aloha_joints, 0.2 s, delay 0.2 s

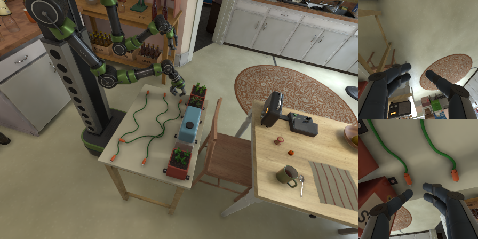R joints -27 18 87 -17 -66 -136, 601 42 68, 5 22 -97, -98 18 -1, 20, tips 0 -20 145, 12 17 146, -12 17 146. L joints 15 -3 134 -40 -87 -122, 461 410 203, 35 18 -92, 12 96 23, 29, tips 0 23 145, 12 -23 146, -12 -23 146. Torso joints 654. Base. Camera 742 -834 877, -7 63 -77, 96 25 12
[0.269, -0.054, 2.332, -0.690, -1.521, -2.128, 0.23, 0.000, 0.023, 0.145, 0.012, -0.023, 0.146, -0.012, -0.023, 0.146, -0.475, 0.316, 1.524, -0.289, -1.157, -2.378, 0.16, 0.000, -0.020, 0.145, 0.012, 0.017, 0.146, -0.012, 0.017, 0.146, 0.654, 0.000, 0.000, 0.000]

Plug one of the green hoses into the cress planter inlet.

[0.269, -0.054, 2.332, -0.690, -1.521, -2.128, 0.23, 0.000, 0.024, 0.145, 0.012, -0.023, 0.146, -0.012, -0.023, 0.146, -0.479, 0.359, 1.491, -0.274, -1.193, -2.595, 0.43, 0.000, -0.036, 0.145, 0.012, 0.035, 0.146, -0.012, 0.035, 0.147, 0.654, 0.000, 0.000, 0.000]
